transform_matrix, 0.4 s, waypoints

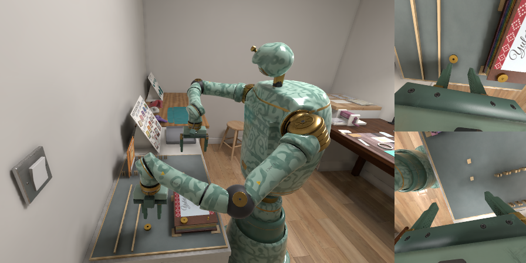R 387 -113 953, 1 0 -100, 100 -1 1, 110. L 570 226 879, 0 0 -100, -100 10 0, 38. Base. Camera 504 763 1462, -13 -90 -42, -99 13 5
right matrix: 0.006 1.000 0.005 0.387 1.000 -0.006 0.004 -0.113 0.004 0.005 -1.000 0.953; gripper: 0.110
left matrix: -0.096 -0.995 0.002 0.570 -0.995 0.096 0.004 0.226 -0.004 -0.001 -1.000 0.879; gripper: 0.038
base: 0.000 0.000 0.000

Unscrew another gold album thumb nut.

right matrix: 0.006 1.000 0.006 0.387 1.000 -0.006 0.004 -0.113 0.004 0.006 -1.000 0.953
left matrix: -0.794 -0.608 -0.001 0.537 -0.608 0.794 0.006 0.231 -0.003 0.005 -1.000 0.888
